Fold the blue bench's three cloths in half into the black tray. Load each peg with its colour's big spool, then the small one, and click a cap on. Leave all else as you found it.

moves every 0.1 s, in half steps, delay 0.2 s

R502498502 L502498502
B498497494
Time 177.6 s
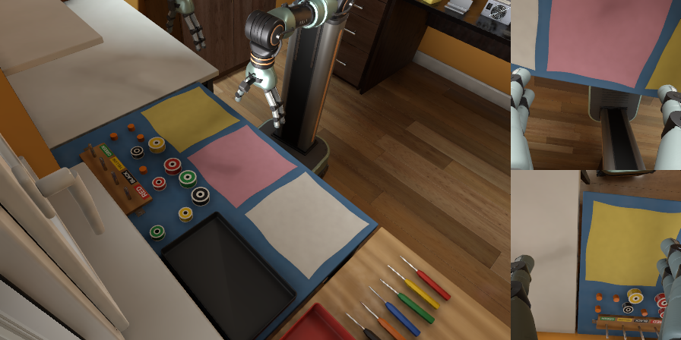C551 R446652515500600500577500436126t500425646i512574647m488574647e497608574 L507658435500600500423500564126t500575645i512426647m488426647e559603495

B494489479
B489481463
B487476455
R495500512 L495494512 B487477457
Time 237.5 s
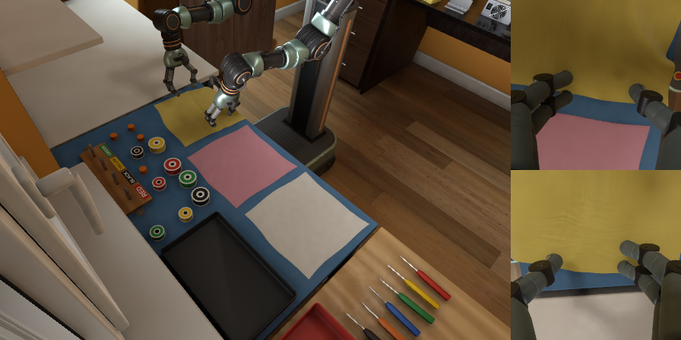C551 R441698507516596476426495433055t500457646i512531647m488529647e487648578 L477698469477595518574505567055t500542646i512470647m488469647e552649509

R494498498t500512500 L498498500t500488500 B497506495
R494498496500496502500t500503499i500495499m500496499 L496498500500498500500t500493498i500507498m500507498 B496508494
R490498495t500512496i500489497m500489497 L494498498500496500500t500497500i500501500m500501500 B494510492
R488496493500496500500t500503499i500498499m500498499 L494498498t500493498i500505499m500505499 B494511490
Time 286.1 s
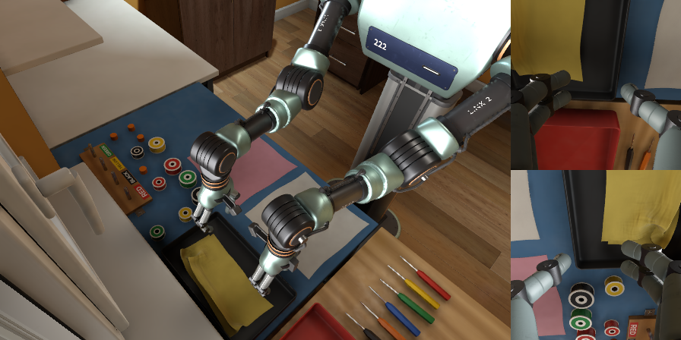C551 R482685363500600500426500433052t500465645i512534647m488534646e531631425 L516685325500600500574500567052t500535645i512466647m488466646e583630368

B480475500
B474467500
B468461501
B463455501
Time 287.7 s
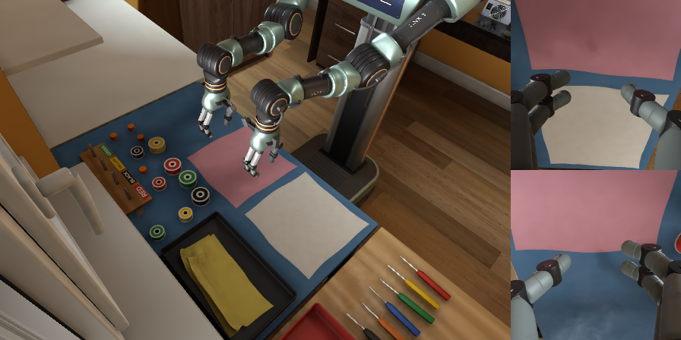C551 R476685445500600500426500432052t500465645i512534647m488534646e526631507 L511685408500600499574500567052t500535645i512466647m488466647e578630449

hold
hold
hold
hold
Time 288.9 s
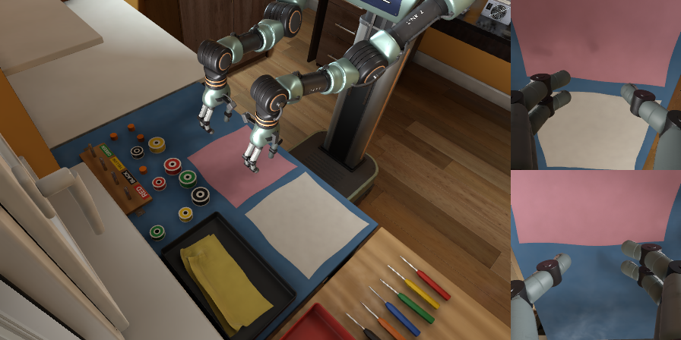C551 R476685448500600500426500432052t500465645i512534647m488534646e526631511 L511685410500600500574500567052t500535645i512466647m488466647e578630454

R512540499 L504532500
R514544499 L504536500
R512540501 L504530500
R510534503 L504526500
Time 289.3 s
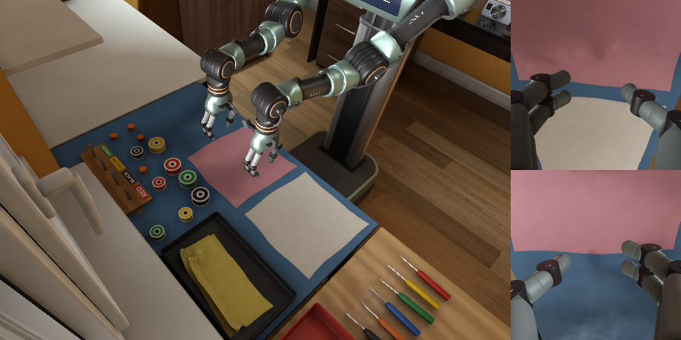C551 R478692448500600500426500432052t500465645i512534647m488534646e526632511 L511691410500600500574500567052t500535645i512466647m488466647e579631454

R506528502 L504522502
R504526502500502500500 L502516502
R502520500 L502510502
R502518500 L502506500
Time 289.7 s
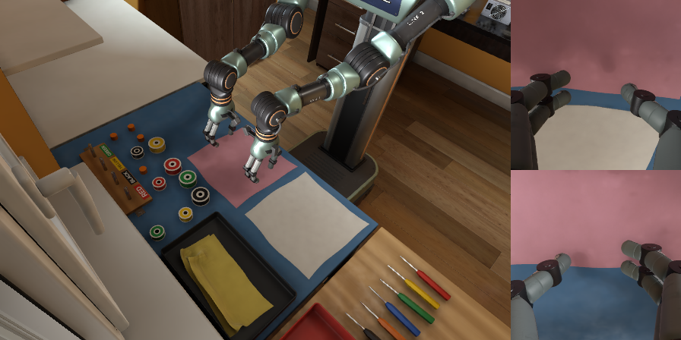C551 R480700448500600500426500432052t500465645i512534647m488534646e527632512 L512697410500600500574500567052t500535645i512466647m488466647e579631453

R502516502 L502506500
R502514502 L502506502
R502510502 L502502502
R502506502 L504500502
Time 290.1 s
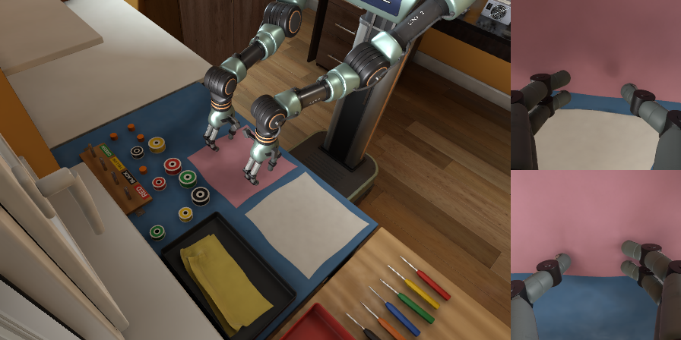C551 R480704447500600500426500433052t500465645i512534647m488534646e526631511 L512699410500600500574500567052t500535645i512466647m488466647e579631452

R504506504
Rm500501501 L502500500
Ri500502501
hold
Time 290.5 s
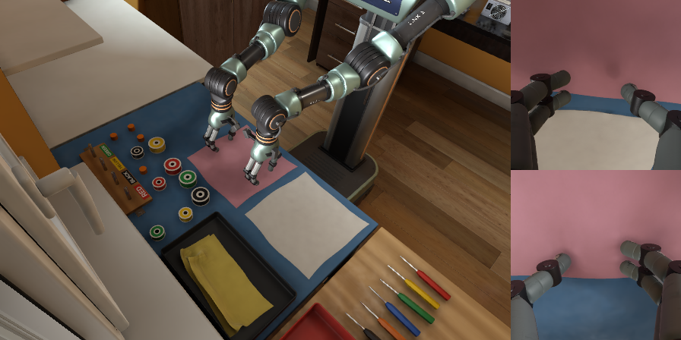C551 R480705447500600499426499433051t500465645i512533646m488533646e525631511 L512700410500600500574500567052t500535645i512466647m488466647e579631452

Rm500502501
Ri500503501
hold
Rt500499501 L500498502
Ri500504501m500503502
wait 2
Ri500504501m500504501 L500500500
hold
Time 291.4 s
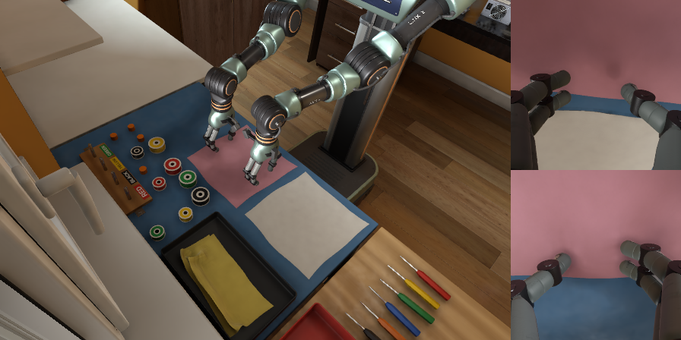C551 R479705447499600499426499433051t500465646i512533647m488533647e525631511 L512700410500600500574500567052t500535645i512466647m488466647e579630452

Rt500509500i500492500m500492500
Rt500513500i500488500m500488500
Rt500513500i500487500m500488500 L502498502
Rt500507498i500494499m500494499
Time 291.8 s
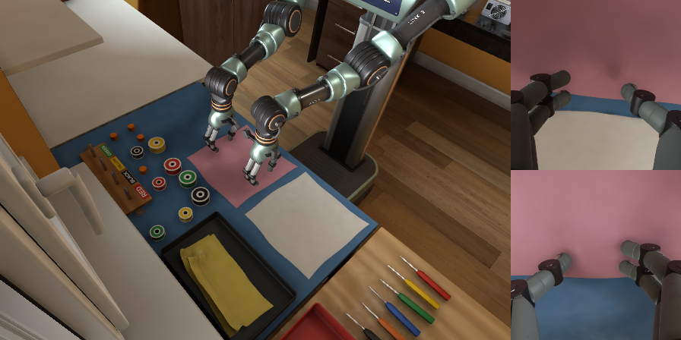C551 R479705447499600499426499433046t500468646i512532647m488531647e525631511 L511700410500600500574500567052t500535645i512466647m488466647e579630452

Rt500519493i500486496m500481495
Rt500528487i500479492m500472491
Rt500527486i500478491m500471490
Rt500516493i500486495m500481494
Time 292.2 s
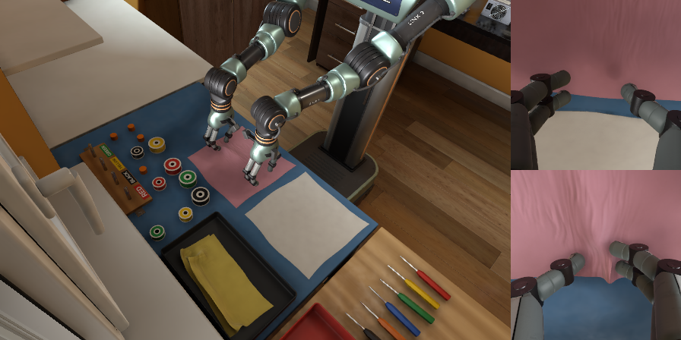C551 R479705447499600499426499433020t500484643i512519645m488524646e525631511 L512700410500600500574500567052t500535645i512466647m488466647e579630452

Rt500504500i500492498m500493499
Rt500496505i500501502m500498501
Rt500493506i500504504m500500502
Rt500492506i500505504m500501502
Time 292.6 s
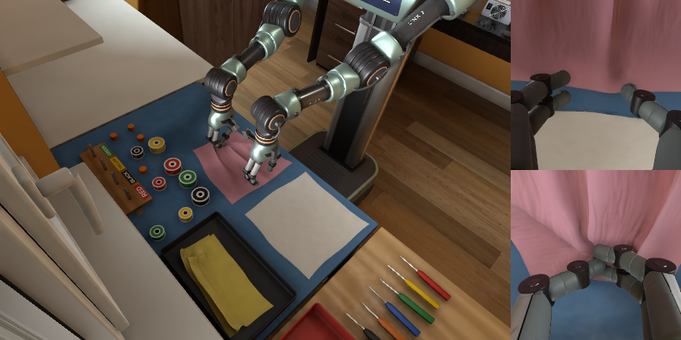C551 R479705447500600500426500433000t500500637i512505641m488508642e525631511 L512700410500600500574500567052t500535645i512466647m488466646e579630452

Rt500492505i500505503m500502502
Rt500494504
Rt500495503
Rt500494503i500504502m500503502
